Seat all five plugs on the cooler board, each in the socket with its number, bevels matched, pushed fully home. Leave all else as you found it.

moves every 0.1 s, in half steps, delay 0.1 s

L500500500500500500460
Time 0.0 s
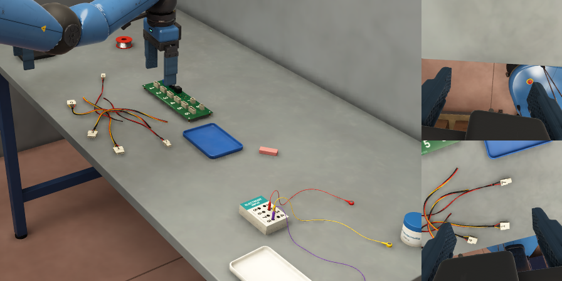C531 R479671609500600500548500412094e433618544 L380694671500600500548500412094e349659602

R508500494500502500500 L512498498499496498460
R523498483500506500500 L529496496497490495460
R545500465500510500500 L558492490494482489500
R565500448500514500500 L589490485492474484460
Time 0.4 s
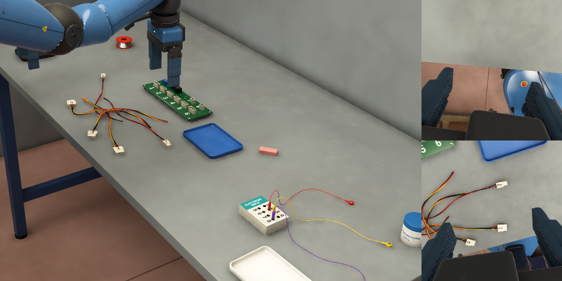C531 R483671606500600500545500411094e434618543 L385693671503600498553497415083e350659603

R577500435500518500500 L610488476486466482460
R578500430500518500500 L617488470482464482467
R563500440500516500500 L619488460477464483500
R541498458500510500500 L616488455476462483500
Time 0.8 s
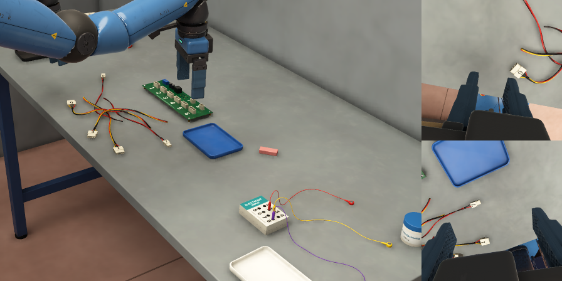C531 R499671592500600500533500406094e442618536 L409691665517598490571481432028e356656606

R522498477500506500500 L612488450473462487500
L610490442469464492500
L607490437467464493500
L603492430464464496500
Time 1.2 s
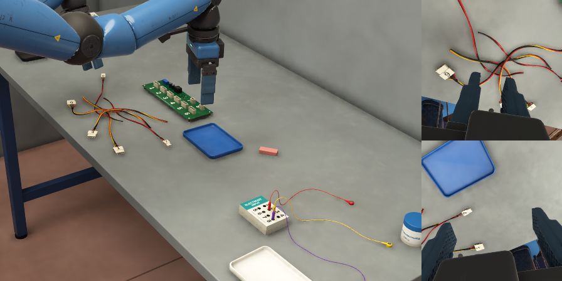C531 R503671588500600500529500404094e445618533 L434689653529592475584463461028e365652608

L600494425462464500500
L598492419460464501500
L593494415457464504500
L587496411455464510500
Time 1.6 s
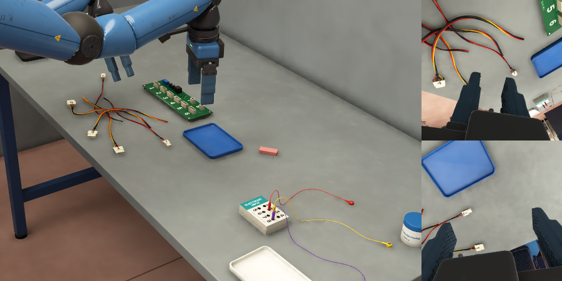C531 R503671588500600500530500404094e445618533 L456687636537583458591458498028e374649608

L583498409454464515500
L579500404451464519500
L571502408454464520500
L561504414457466521500
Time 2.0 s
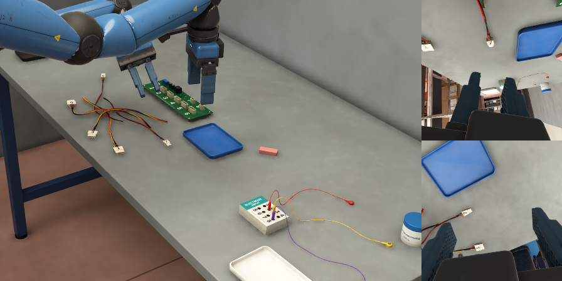C531 R503671588500600500530500404094e445618533 L474687615541570441591477535028e383644606

L547504430463472520500
L531502452474480516500
L516502474486490507500
hold
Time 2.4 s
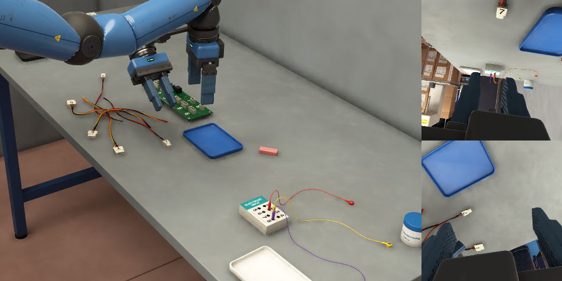C531 R503671588500600500530500404094e445618533 L484688601543561433584499554028e389642602

L499500498
hold
hold
R500504500 L500504500
R500518500e500518500 L500518500e500518500
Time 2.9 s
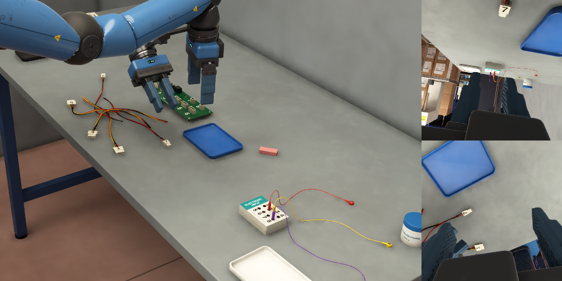C531 R503671588500600500530500404094e445618533 L484688601544560433584500554028e389642602

R500534500e500538500 L500534500e497538499
R500546500e499548498 L498546501e499546498
R500550500e499544498 L500550500e500542500
R500548500e499542498 L500548500e500540500
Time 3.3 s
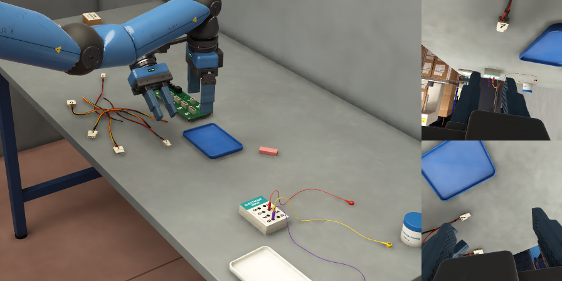C531 R503678588500600500530500404094e445624533 L484696601544560433584500554028e389648602

R499542498e500542500 L500542500e500540500
R499536498e500542500 L500536500e500542500
R500526500e500540500 L500524500e497542499
L500510500
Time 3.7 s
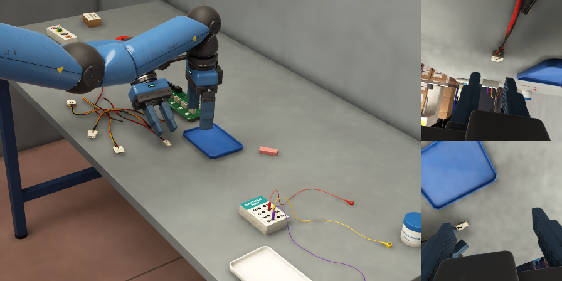C531 R503688588500600500530500404094e445634533 L484706601544560433584500554028e389657602

hold
hold
hold
hold
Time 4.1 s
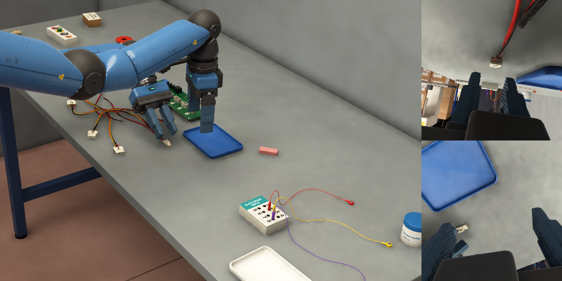C531 R503689588500600500530500404094e445636533 L484707601544560433584500554028e389660602

L500508500500500500494
L500518500
L500520500501498502500
L500518500
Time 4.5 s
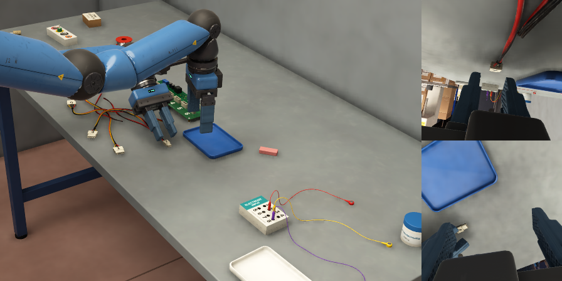C531 R503689588500600500530500404094e445636533 L484709601544560433584500554028e389660602

hold
L498502501
L498500501500500500478
hold
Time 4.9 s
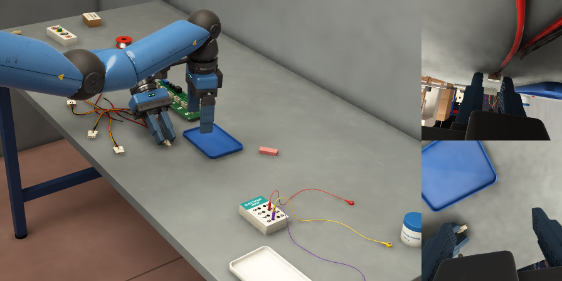C531 R503689588500600500530500404094e445636533 L484711601544560433583500555022e389660602

hold
hold
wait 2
L502484499
L502466499502502499500
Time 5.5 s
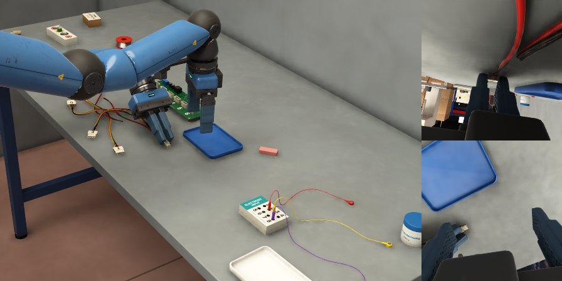C531 R503689588500600500530500404094e445636533 L484711601544560433583500555012e389660602

L502448504505504497500
L502436508512508493500
L502436517526514489500
L505444527538520482500
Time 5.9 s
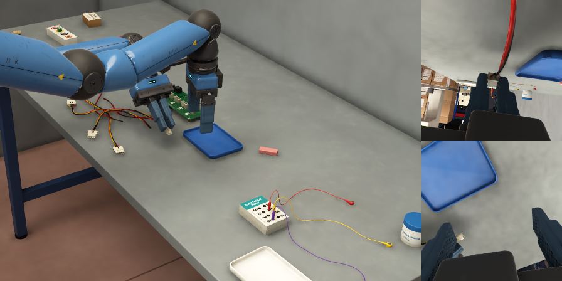C531 R503689588500600500530500404094e445636533 L484701602543563435585495552012e389661602

L508454537546526480500
L509462543551526480500
L509466547553526481500
L508472550555526480500
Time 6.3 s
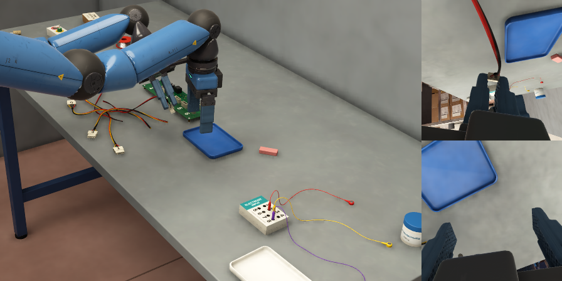C531 R503689588500600500530500404094e445636533 L486690610543576451590468530012e391659602

L509478552556526482500
L508484554556526486500
L507488557555526489500
L506496558556526491500
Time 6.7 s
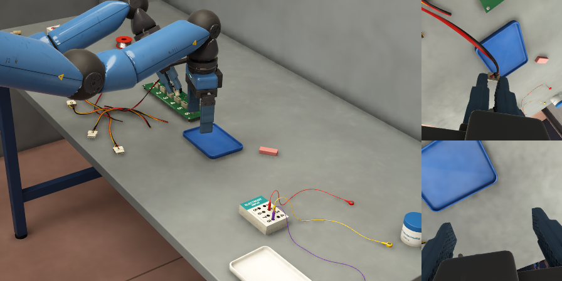C531 R503689588500600500530500404094e445636533 L488685622547585477587451494012e392658601

L506502558558526494500
L505508556557528497500
L504514554556530500500
L503520553556530502500
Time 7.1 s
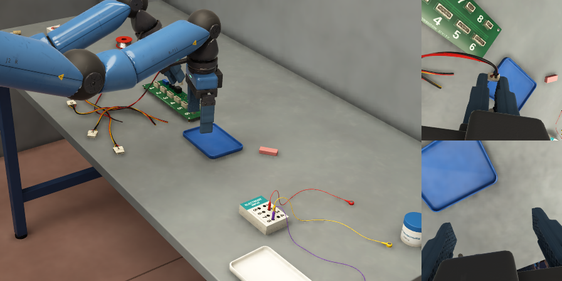C531 R503689588500600500530500404094e445636533 L489685635549587505579458455012e392659599

L501526549554530508500
L504532546550530510500
L514538544540526508500
L524544542531518507500
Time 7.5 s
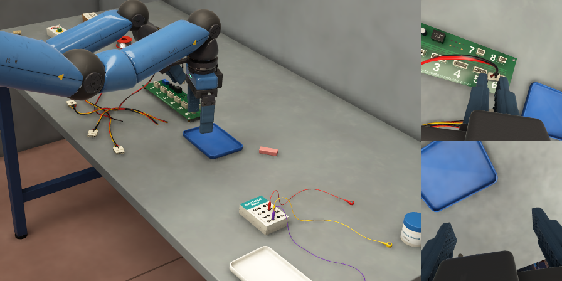C531 R503689588500600500530500404094e445636533 L490691646549582528565486426012e390661597

L528546533518510504500
L526544523
L515532512
L505520504
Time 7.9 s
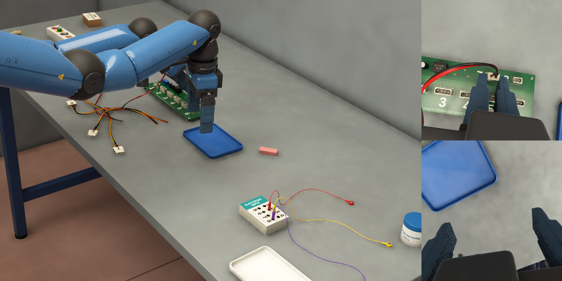C531 R503689588500600500530500404094e445636533 L496701653549580536558501419012e394657599

R497498499
hold
L500500500
hold
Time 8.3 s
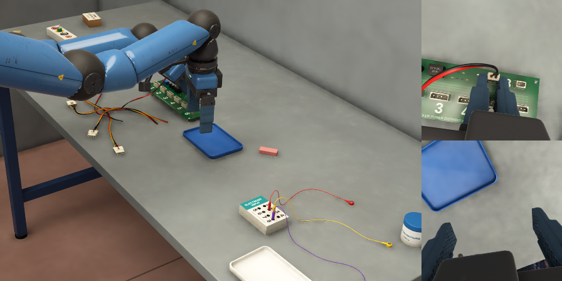C531 R503689588500600500530500404094e445636533 L496703654549579536559500419012e395656600

hold
hold
L499504498
L500508500501500502500
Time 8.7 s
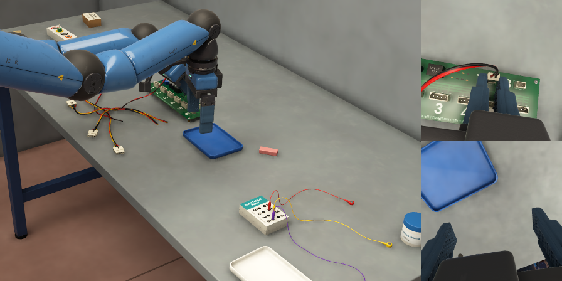C531 R503689588500600500530500404094e445636533 L497704654549580536559500419012e395656600

L500508500
L500506500
L499506498
L499504498
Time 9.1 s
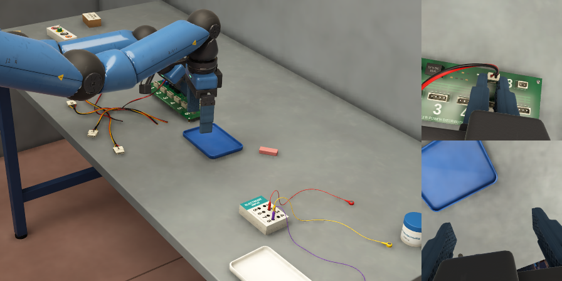C531 R503689588500600500530500404094e445636533 L497706654548580536559501419012e395655600

L499508498
L497512499
L497512499
hold
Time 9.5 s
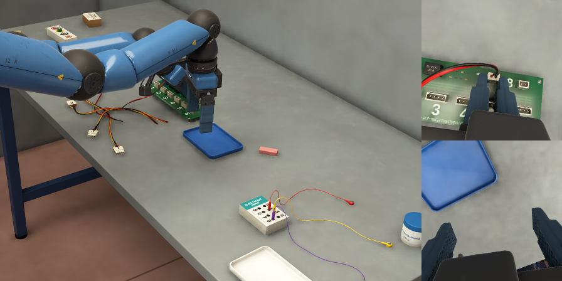C531 R503689588500600500530500404094e445636533 L497707654549579536559501419012e395656600

hold
L497516499497500504500
L497526499496500505500
L496532497496500505500
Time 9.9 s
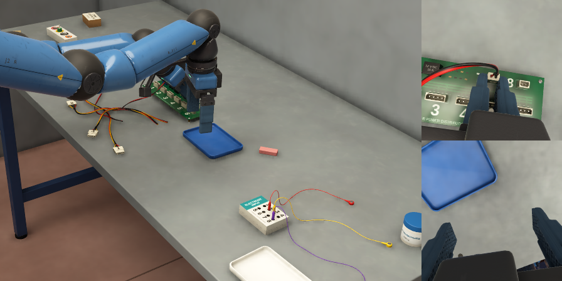C531 R503689588500600500530500404094e445636533 L497707654549579536559501419012e395656600

L496538497495500507500
hold
hold
hold
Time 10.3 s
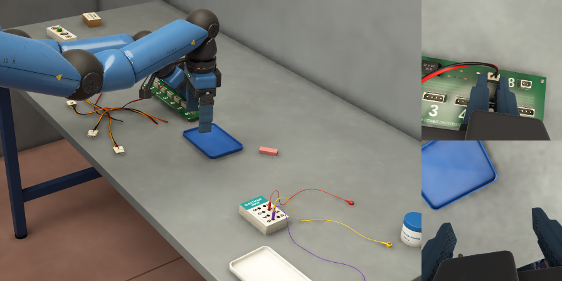C531 R503689588500600500530500404094e445636533 L497709654549580536559501419012e396654600

hold
L496518497497500504500
L497506499499500503500
L499500498499500503500
L500498500500500500500
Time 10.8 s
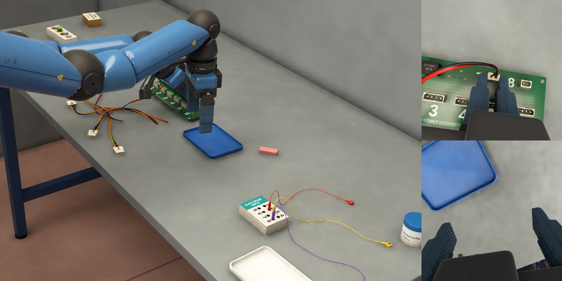C531 R503689588500600500530500404094e445636533 L497709654549579536559501419012e395656600

hold
L500502500500500500500
hold
L499502498
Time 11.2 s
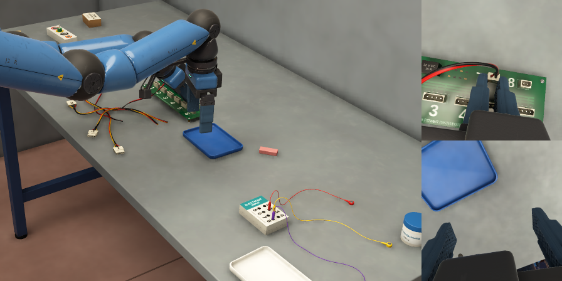C531 R503689588500600500530500404094e445636533 L497709654549580536559501419012e396655600

hold
hold
L500500500500500500510
L500498500500500500506
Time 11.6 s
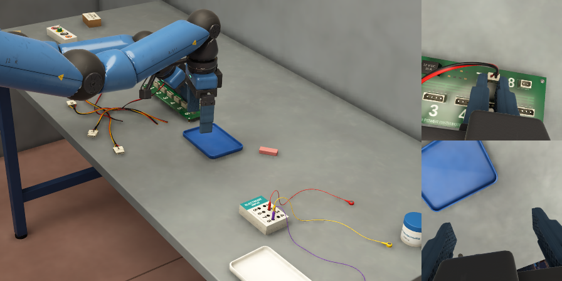C531 R503689588500600500530500404094e445636533 L497709654549579536559501419012e395656600

hold
hold
L499494498
L496486497
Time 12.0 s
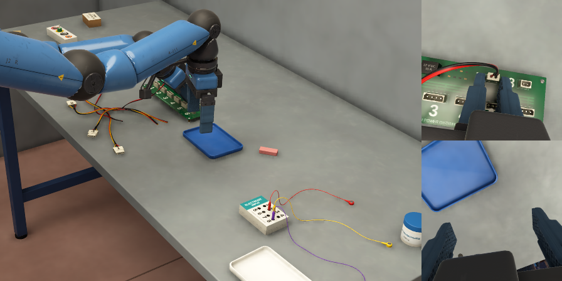C531 R503689588500600500530500404094e445636533 L497709654549579536559501419018e395656600

L490474494
L485460490
L480448483
L476440481
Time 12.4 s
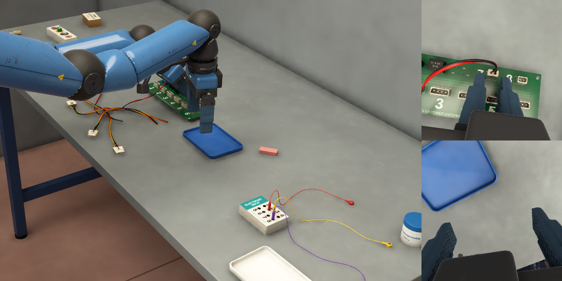C531 R503689588500600500530500404094e445636533 L495703653549579536559501419018e393658599

L477452483
L483466489
L493482495
hold
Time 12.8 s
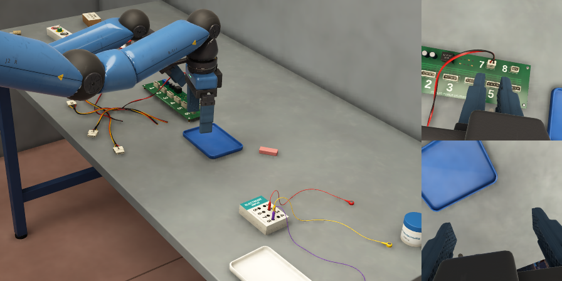C531 R503689588500600500530500404094e445636533 L490692649549579536559501419018e390662597

L500500500
hold
R498498501502502499460 L496500502
R493496508504508498460 L490498516500496500500
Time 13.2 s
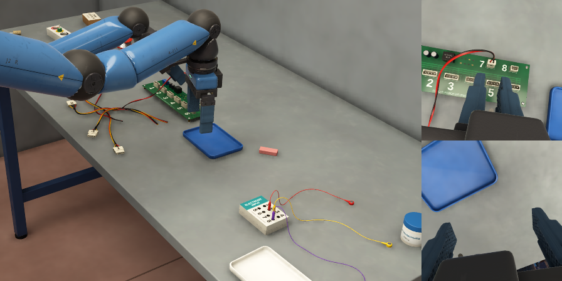C531 R503689588500600500530500404094e445636533 L490692649549579536559501419018e390662597

R485494519507518496460 L480498535500492500500
R472490537513534495460 L465500563500488500500
R458488549520548496467 L449500588500484500500
R447490553526554498500 L441498594500482500500
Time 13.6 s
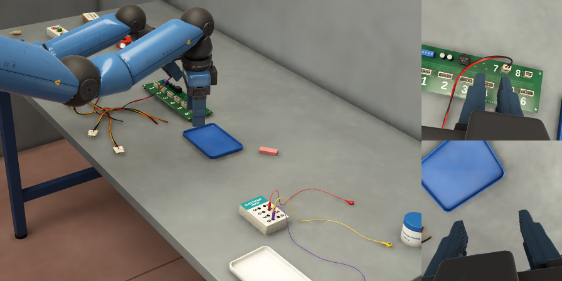C531 R500688592503600506515506401057e442640533 L486692657547580539563501423018e388662599

R440494550530558500500 L440498588500482500500
R436498545530558505500 L451498566500486500500
R434502542531556508500 L468498542502490499500
R431508536532554513500 L485498519
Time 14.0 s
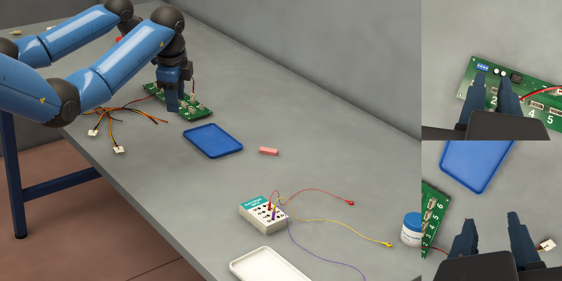C531 R487687604509597524472526408038e432652531 L474692676542580544572500431018e385662606

R428512531534552518500
R426514527534552523500
R424518524534550525500
R422520519533548528500
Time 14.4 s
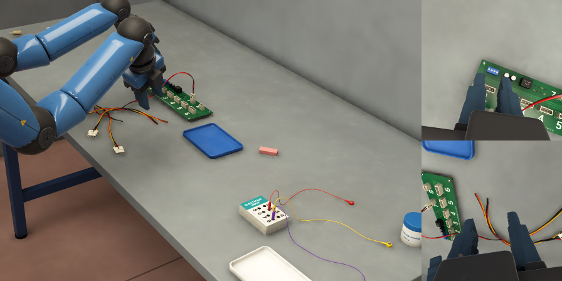C531 R471689611512589544434540436038e420664524 L472692678541579545574501432018e384662607

R422522511532546531500
R424522506532544535500
R424524502531542538500
R426526496532540540500
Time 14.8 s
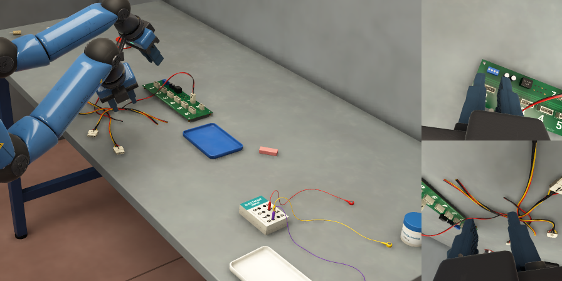C531 R454694614511579561409533474038e409674514 L472692678541579546574501433018e384662607

R432528491529536539500
R445536490522528534500
R461542491516520526500
R478540493509512513500
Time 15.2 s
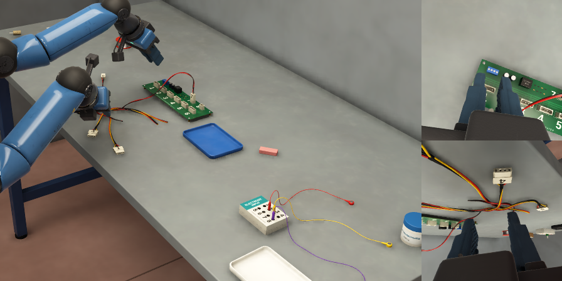C531 R439700613509567574400507505038e399680501 L472692678541579546574501433018e384662607

R492532497505504504500
R498518501501500502500
hold
hold
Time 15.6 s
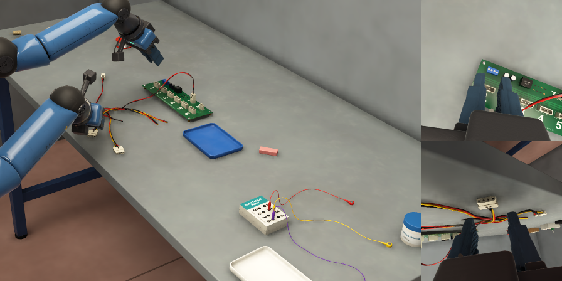C531 R436707612508564576401500510038e396681496 L472692678541579546574501433018e384662607

hold
R502508499500500500494
R502516499
R500518500
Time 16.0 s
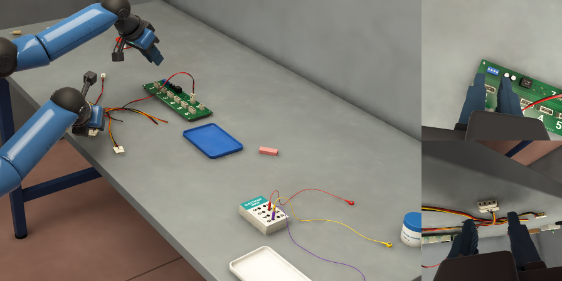C531 R436709612508564576401500510038e396681497 L472692678541579546574501433018e384662607

R500518500
hold
R500502500
hold
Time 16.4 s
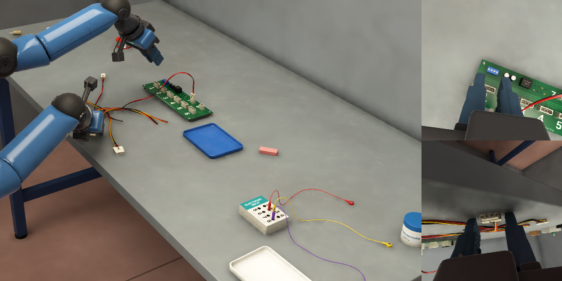C531 R436712612508564576401500510032e396682496 L472692678541579546574501433018e384662607

R500500500500500500468
hold
hold
hold
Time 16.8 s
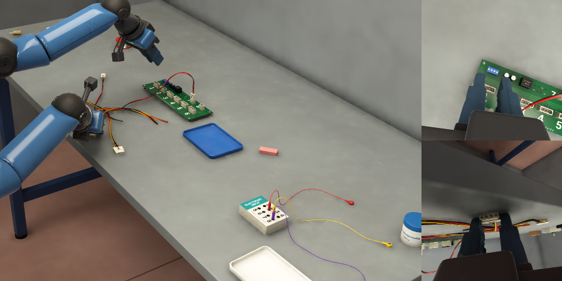C531 R437712612508564576401500510022e396682496 L472692678541579546574501433018e384662607

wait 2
R500484500
R500466500
R500444504500494496500
R498428510501486493500 L499500498498500501520
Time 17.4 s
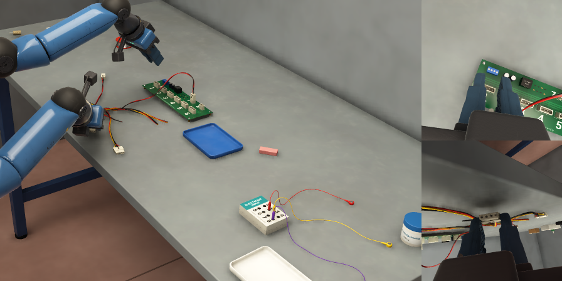C531 R437707612508564576400501510022e396681497 L472692678541579546574501433018e384662607

R497424515500472487500 L498496496492494497500
R497428520500458479500 L498492492485488492500
R497436524504450473500 L498488483472480485500
R496446522506446472500 L496484475460472480500
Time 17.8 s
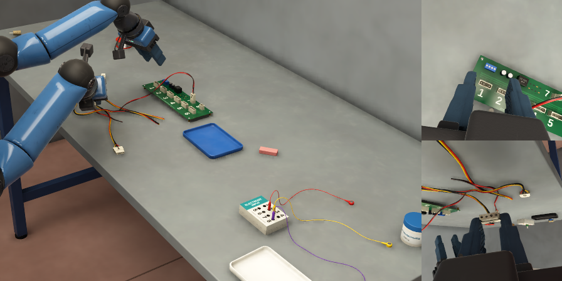C531 R436690616497563577402514485022e401679503 L471691677541581541578492438038e384662607

R496454518507444471500 L495482469453468479500
R497460515511444469500 L495480464450468481500
R496466514515446469500 L493480461449468484500
R498470513518448470500 L492480459445468486500
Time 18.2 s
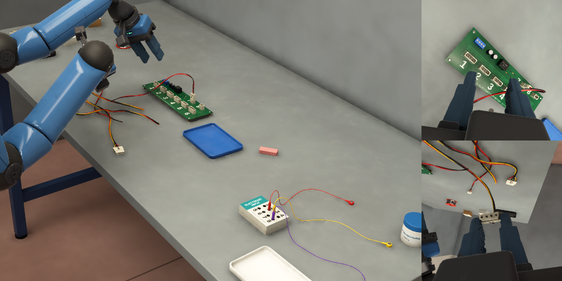C531 R435681620478561576423537448022e408675511 L470687670546586521586462467038e383661610

R499474512519448472500 L491482457444470489500
R500478509522448473500 L488482456443470491500
R502482508526450473500 L485484454442472497500
R504486507531452473500 L482484453441474499500
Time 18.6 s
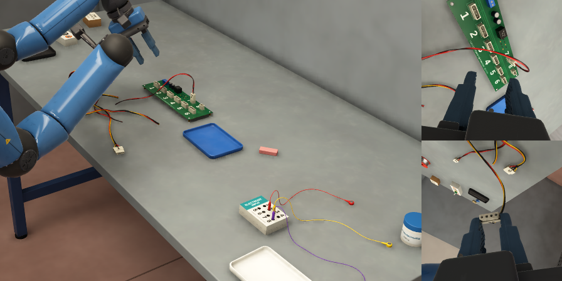C531 R435675622461555574458561432022e414670517 L468683660551586495586449508038e382660613

R506488508535454472500 L482484453440476502500
R508490507536456474500 L480486454439478505500
R510492506539460475500 L478488458438478508500
R512494505542464478500 L476490458439480509500
